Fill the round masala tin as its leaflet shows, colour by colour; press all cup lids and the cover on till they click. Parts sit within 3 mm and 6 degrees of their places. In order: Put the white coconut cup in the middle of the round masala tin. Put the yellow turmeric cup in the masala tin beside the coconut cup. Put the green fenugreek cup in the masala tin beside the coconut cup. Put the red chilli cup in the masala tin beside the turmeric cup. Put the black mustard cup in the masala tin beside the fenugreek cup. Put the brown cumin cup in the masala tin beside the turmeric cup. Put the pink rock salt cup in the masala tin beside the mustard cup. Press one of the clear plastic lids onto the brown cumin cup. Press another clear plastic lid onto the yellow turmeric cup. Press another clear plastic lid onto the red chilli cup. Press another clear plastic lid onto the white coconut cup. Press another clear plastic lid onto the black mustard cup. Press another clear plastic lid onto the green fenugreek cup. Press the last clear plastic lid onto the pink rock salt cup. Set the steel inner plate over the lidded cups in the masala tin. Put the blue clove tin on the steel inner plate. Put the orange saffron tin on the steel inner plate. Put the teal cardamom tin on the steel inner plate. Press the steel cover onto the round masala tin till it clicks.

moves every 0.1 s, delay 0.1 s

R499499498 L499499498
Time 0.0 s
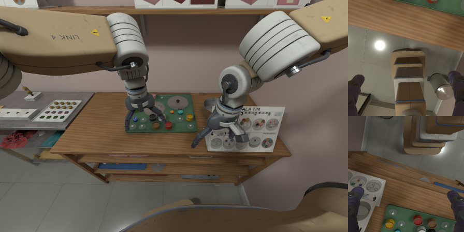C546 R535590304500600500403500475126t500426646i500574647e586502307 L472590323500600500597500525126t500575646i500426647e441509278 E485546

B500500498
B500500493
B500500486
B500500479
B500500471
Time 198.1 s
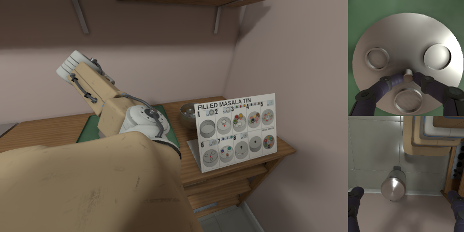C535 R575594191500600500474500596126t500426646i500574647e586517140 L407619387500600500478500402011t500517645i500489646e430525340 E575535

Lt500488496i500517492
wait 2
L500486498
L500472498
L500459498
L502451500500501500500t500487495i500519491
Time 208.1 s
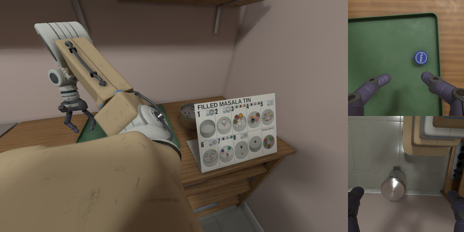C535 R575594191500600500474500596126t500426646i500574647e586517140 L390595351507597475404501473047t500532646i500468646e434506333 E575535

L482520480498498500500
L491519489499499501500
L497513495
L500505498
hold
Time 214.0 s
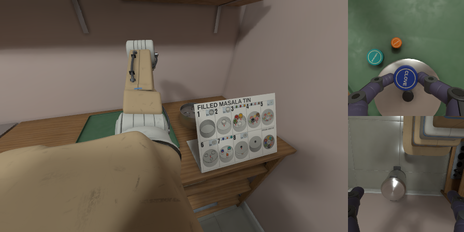C535 R575594191500600500474500597126t500426646i500574647e585517140 L451594405491596473405499530032t500524646i500476646e472516360 E575535

L553498511501510499500
L554497509501510499500
L554497506501510499500
L555498504501510499500
L555498500500510498500
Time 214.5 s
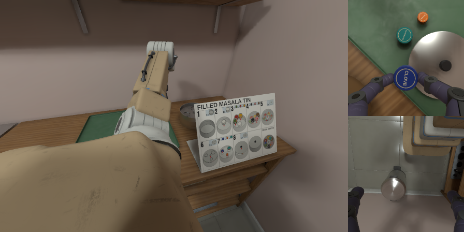C535 R575594191500600500474500597126t500426646i500574647e585517140 L480594410486596476412499547032t500524646i500476646e489517361 E575535

L555498497500509498500
L554497495500509499500
L553497493500510499500
L546498491500509499500
L539498490501507499500
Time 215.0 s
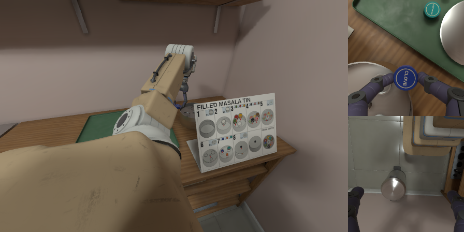C535 R574594191500600500474500596126t500426646i500574647e585517140 L509594409482596478422500562032t500524646i500476646e504519359 E575535

L529498491501505499500
L521497493500504499500
L510498496
L502498497
hold
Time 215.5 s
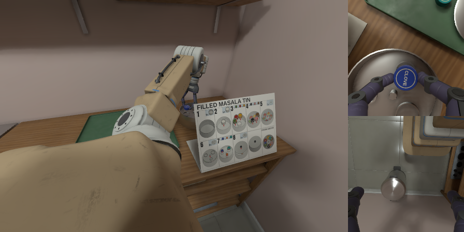C535 R574594191500600500474500596126t500426646i500574647e585517140 L521594406481596480427500568032t500524646i500476646e512520356 E575535

hold
hold
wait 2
L498497498
hold
hold
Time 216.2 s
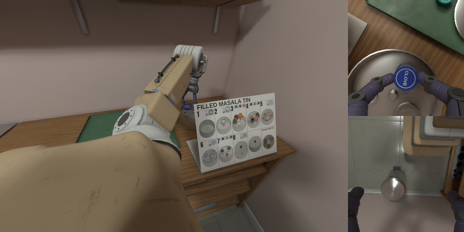C535 R574594191500600500474500597126t500426646i500574647e585517140 L521594406481596480426500568032t500524646i500476646e512519356 E575535

hold
L500511498
L501522499
L500522499
L500516499
L499510498
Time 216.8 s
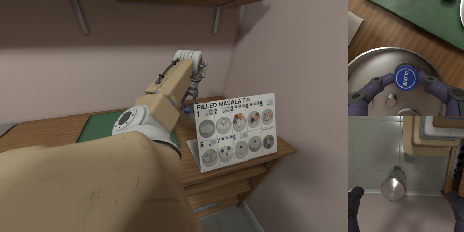C535 R574594191500600500474500597126t500426646i500574647e585517140 L521601406481596479426500568032t500524646i500476646e512523357 E575535

L499505498
hold
hold
hold
hold
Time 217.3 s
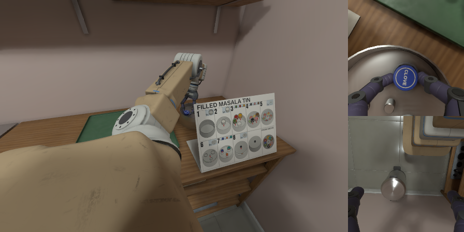C535 R574594191500600500474500596126t500426646i500574647e585517140 L521605406481596480426500568032t500524646i500475646e512525358 E575535

Lt500490497i500516495
Lt500497499i500506499
Lt500501500i500499500
Lt500503500i500497500
Lt500505500i500495500
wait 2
Li500499500
L499496498t500499500i500501500
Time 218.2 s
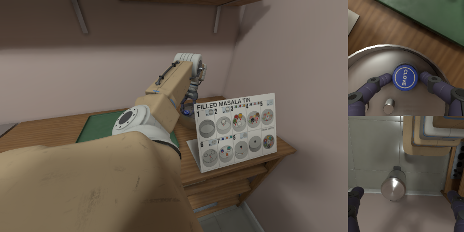C535 R574594191500600500474500596126t500426646i500574647e585517140 L521605406481596480426500568043t500530646i500470647e512525358 E575535

L498486498t500495499i500507499
L495474497501501500500t500499500i500501500
L481470492502506499500t500495499i500508498
L463473486503511497500t500501500i500499500
L451483483503515496500
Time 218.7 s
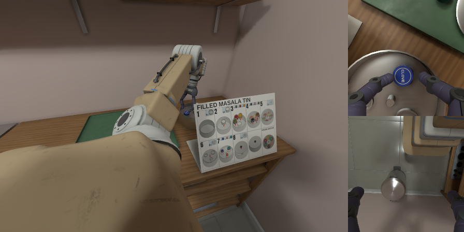C535 R574594191500600500474500596126t500426646i500574647e584517140 L518597405481597482429500570037t500527646i500474646e509516355 E575535

L447493482503516496500t500502501
L446498482503516497500
L446498482503516496500
L446498482503517496500
L445498481502517496500
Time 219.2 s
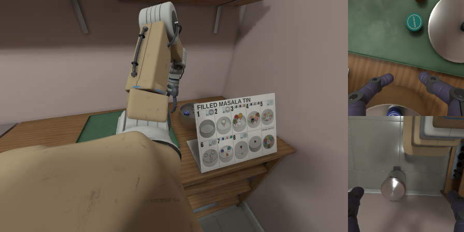C535 R575594191500600500474500597126t500426646i500574647e585517140 L491593397486599492452500588038t500528646i500473646e487495348 E575535

L445498481502517495500
L447499482502516495500
L447501482501516495500
L448505483501516495500
L457513486500513496500
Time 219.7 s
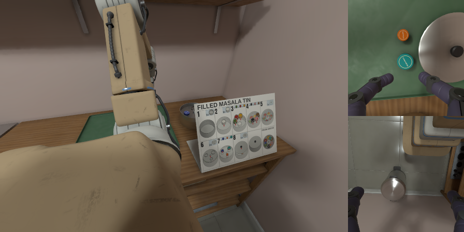C535 R575594191500600500474500597126t500426646i500574647e585517140 L463594388495600499481500598038t500528646i500473646e468488339 E575535

L468519489500509498500
L481520493500505499500
L491516497501503500500
L497509498
L499502498500500500500
